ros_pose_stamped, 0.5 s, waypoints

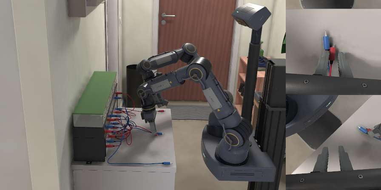R 400 -116 115, -43 38 -82, 66 75 0, 20. L 438 32 28, -22 2 -98, 10 99 0, 18. Base. Camera 471 1699 858, 1 -93 -36, -100 -2 1
right_pose: {position: {x: 0.4000, y: -0.1161, z: 0.1145}, orientation: {x: -0.338, y: -0.891, z: -0.108, w: 0.284}}
right_gripper: {position: 0.0202}
left_pose: {position: {x: 0.4376, y: 0.0315, z: 0.0277}, orientation: {x: -0.051, y: -0.993, z: -0.006, w: 0.109}}
left_gripper: {position: 0.0184}
base: {forward: 0.0000, left: 0.0000, turn_left: 0.000}

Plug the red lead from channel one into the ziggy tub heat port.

right_pose: {position: {x: 0.3999, y: -0.1162, z: 0.1146}, orientation: {x: -0.338, y: -0.891, z: -0.108, w: 0.283}}
left_pose: {position: {x: 0.4372, y: 0.0324, z: 0.0201}, orientation: {x: -0.052, y: -0.993, z: -0.003, w: 0.107}}
left_gripper: {position: 0.0004}
base: {forward: -0.0001, left: 0.0000, turn_left: 0.000}
